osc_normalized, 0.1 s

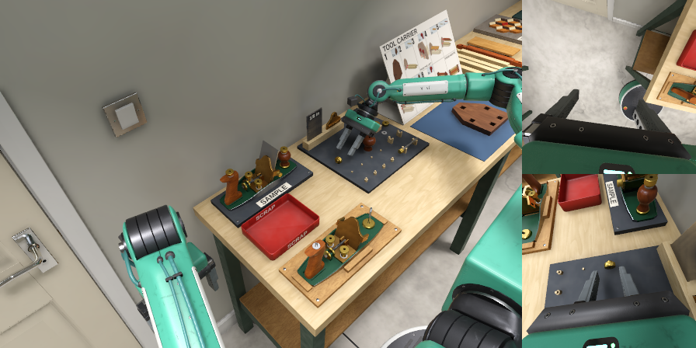R 648 -208 56, 5 68 -73, 100 -7 0, 38. L 463 528 260, 0 0 -100, 0 -100 0, 110. Base. Camera 90 627 894, 56 -46 -69, -69 -72 -9

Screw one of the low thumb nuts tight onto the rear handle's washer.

[0.004, 0.025, -0.033, 0.027, -0.001, 0.000, 0.30, 0.000, 0.000, 0.000, 0.000, 0.000, 0.000, -1.00, 0.000, 0.000, 0.000]
